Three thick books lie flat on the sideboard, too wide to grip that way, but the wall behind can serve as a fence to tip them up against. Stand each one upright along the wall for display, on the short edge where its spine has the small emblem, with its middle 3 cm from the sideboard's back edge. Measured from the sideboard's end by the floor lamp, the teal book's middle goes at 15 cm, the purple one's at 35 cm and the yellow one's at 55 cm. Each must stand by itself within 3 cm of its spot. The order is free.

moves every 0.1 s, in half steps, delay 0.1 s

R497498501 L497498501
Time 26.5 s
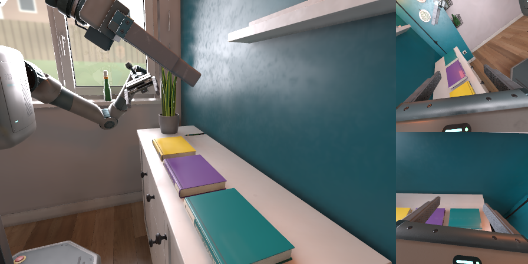C516 R490501352579555528528510404128e402491260 L436529478529541413410541490128e363566545

R499518502498496499500 L490498511
R506548502496492501500 L478498526
R511586504490484503500 L467498545
R516612504488480504500 L458500559
R518628504486474503500 L450500567
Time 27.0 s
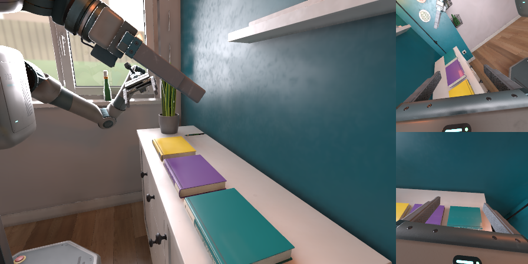C516 R492513352576557532535506406128e404503260 L432529484529541414410541490128e358566549

R515634505486472503500e507634511 L447500570e446498527
R515636505483470505500 L447498570
R513636505483470505500 L447498570
R511636504482468504500 L449498571
R509636503481466506500 L449500571
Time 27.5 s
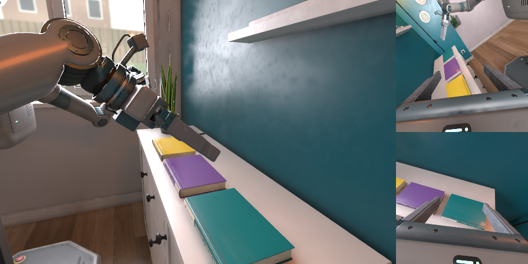C516 R496542353565564541555497416128e403527262 L421529499529541414410541489128e345565555

R506632502479462505500e497508501 L454498564e455492518
R504624501476462506500e506492502 L460500554e455488520
R500606500479464505500e511492504 L471498539e464486517
R497582501482468504500 Le476488513
R496552501488478504500
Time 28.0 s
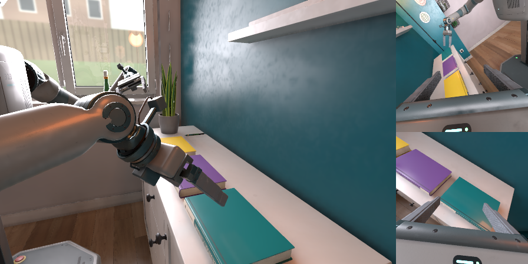C516 R497568354551573546575488435128e404528263 L414529510529541413410541489128e336562559

R496526501493488502500
hold
R496500499
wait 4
R496496499 L496498501
hold
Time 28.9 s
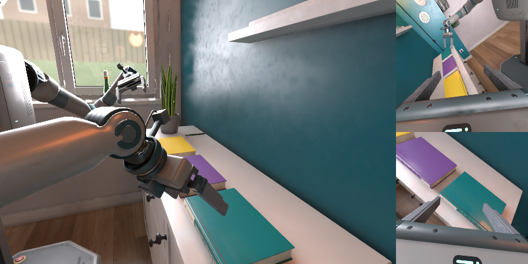C516 R497572354548575546579487440128e405529263 L414529510529541413410541490128e336562559

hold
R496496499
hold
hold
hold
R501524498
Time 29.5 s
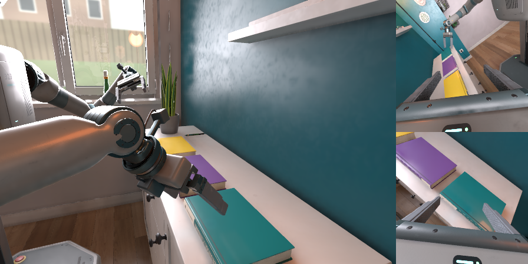C516 R497571354548575546579487439128e405528263 L413529510529541413410541490128e336562559

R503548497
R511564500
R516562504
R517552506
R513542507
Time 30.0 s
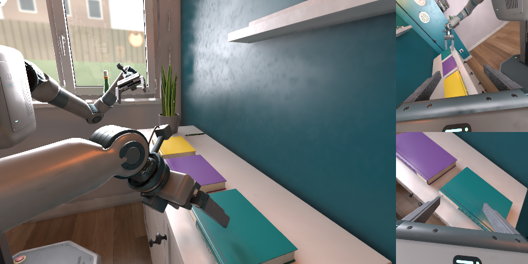C516 R499582354548575546579487440128e405537266 L413529510529541413410541490128e336562559

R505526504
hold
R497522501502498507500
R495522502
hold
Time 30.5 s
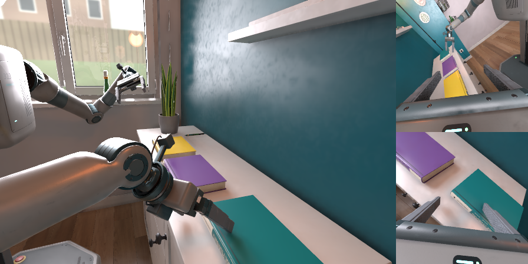C516 R502583354551573545578482440128e405539266 L413529510529541413410541490128e336562559

hold
R488520504
R488500504
R488462504
R495434496
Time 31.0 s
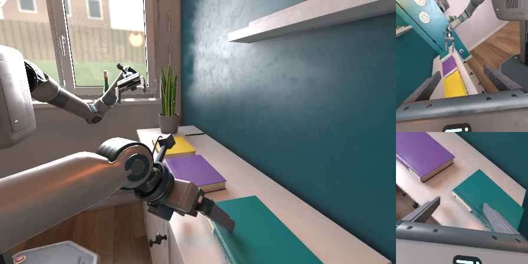C516 R501583355549574545578484440128e405539266 L413529510529541413409541490128e336562559

R516416480504504506500
R529438461503506503500
R542474449501508503500
R540508453500506500500
R526532469500504500500
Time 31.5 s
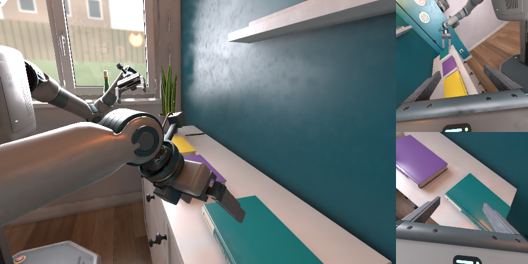C516 R507572347549575545577487437128e407532266 L413529510529541413410541490128e336562559

R515548488
R515554501
R515552505
R515546505
R509534503
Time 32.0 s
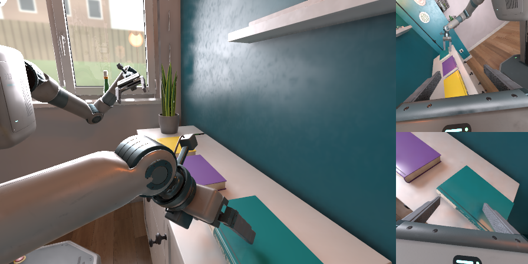C516 R511582346550574544576487436128e408540268 L413529510529541413410541490128e336562559

hold
R502524501
hold
R500522500
L501498496
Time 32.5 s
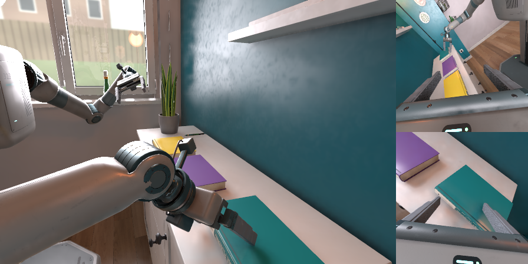C516 R512583347553573543575483436128e408541269 L413529510529541413410541490128e336562559

R499522502503502510500
R505520510503512510500
R513520522505524510500
R522520533506536508500
R526520539506544508500
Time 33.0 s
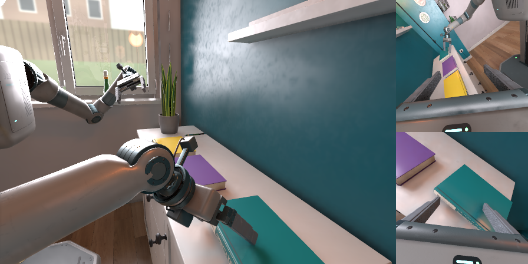C516 R514583349557574536568483428128e410545272 L413529510529541413410541490128e336562559

R531520545506550506500
R533518544508552507500
R536518543508552507500
R538518541510552508500
R537518539508552507500
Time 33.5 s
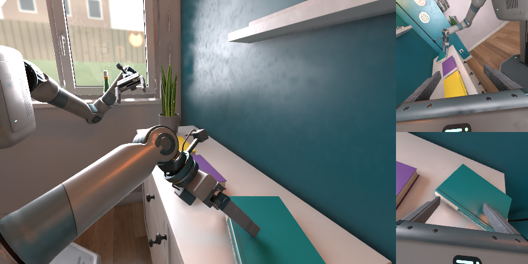C516 R521583357567573514538483409128e421560288 L413529510529541413410541490128e336562559

R538518537509552505500
R538518537509552505500 L501498498
R538518535511552506500e558526606
R541518534511552506500e564500593
R542518532511552504500e567478581
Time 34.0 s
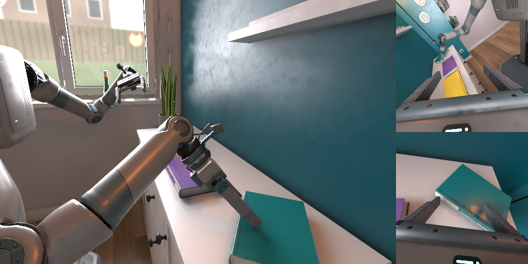C516 R530583364567573490503483401128e435566310 L413529510529541413410541490128e336562559

R542518530509552503500e566466577
R543518528509552503500e563460578
R546518525510552501500e560458581
R548518521510552501500e557456584
R548518519511552500500e552454587
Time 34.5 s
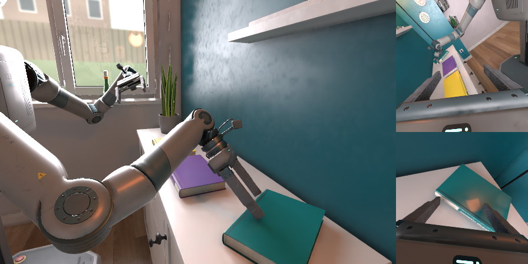C516 R540583369559573466468483407128e449556328 L413529510529541413410541490128e336562559

R547518517511552500500e548452591
R547518517511552500500e544446596
R546518514511552498500e541442600
R547514512510552497500e538430607
R543506509510550497500e531424609
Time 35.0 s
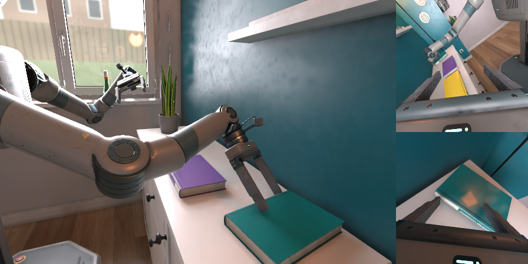C516 R550583373544573448437484424128e460542349 L413529510529541413410541490128e336562559

R530488506510536497500e524430576
R514470503508520494500e516446531
R503466499e509466499
hold
hold
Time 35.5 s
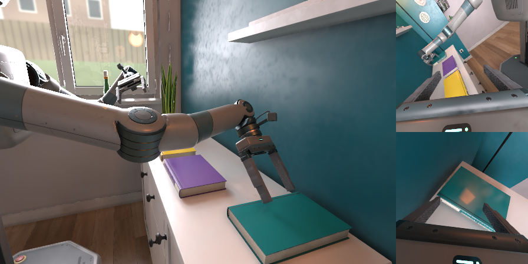C516 R554579374536574444426487434128e463531357 L413528510529541413410541490128e336562560

hold
hold
hold
R494466500503500499500e508476496
R489436500507502498500e510448478
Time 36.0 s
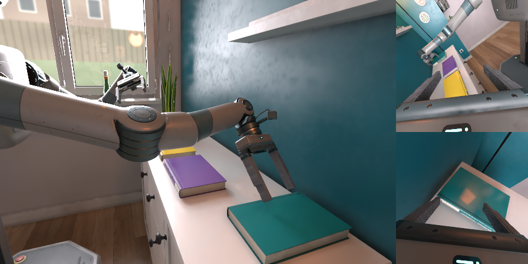C516 R554578374536575444426487434128e464531357 L413529510529541413410541490128e335562559

R482428496519502494500e508446441
R471448485533504491490e500460404
R458472468540506489500e486480372
R445486457545506488465e475492355
R434494447545506488500e460506345
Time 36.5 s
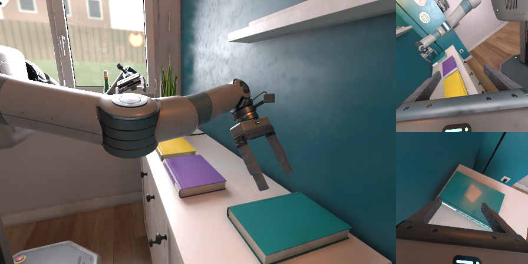C516 R548568371541582460424507436089e463523335 L413529510529541413410541490128e335562560

R426498440545504488465
R420502433545504488500
R417508430545504488466
R417514430545506488500
R419520431545506488476
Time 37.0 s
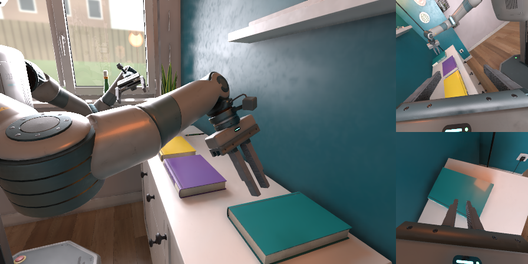C516 R531569357549586486424534445022e448526300 L413529510529541413410541490128e335562559

R423526436545506488500
R428530440545504488500
R437536452545504488500
R446538460543504488500
R460540475540504489500
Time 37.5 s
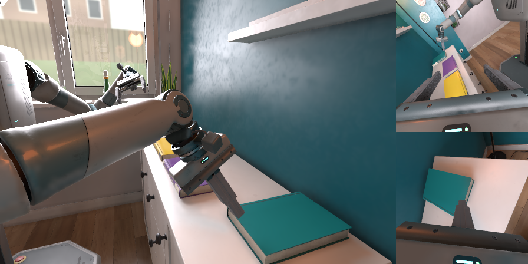C516 R517576345557582511426556462000e423523273 L413528509529541413410541490128e335562559

R473536486533504491500
R485524495523502495500
hold
hold
hold
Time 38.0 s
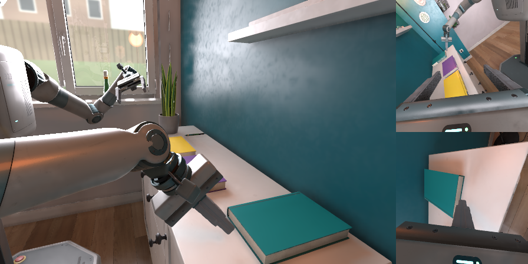C516 R514581344560577523428564473000e415519267 L413529510529541413410541490128e336562559

hold
R505518504
R514534507
R527536514
R538522513
R545508516
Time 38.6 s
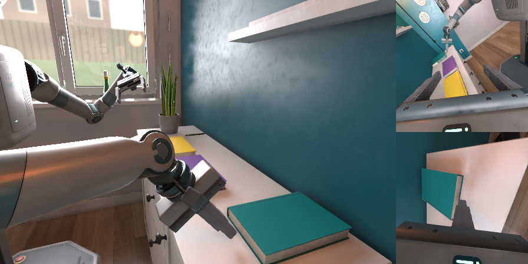C516 R517586345560577523428564473000e418524270 L413529510529541413410541490128e336562559

R550500514e534524529
R554496511e537520532
R555496511
R545498510
R529498508
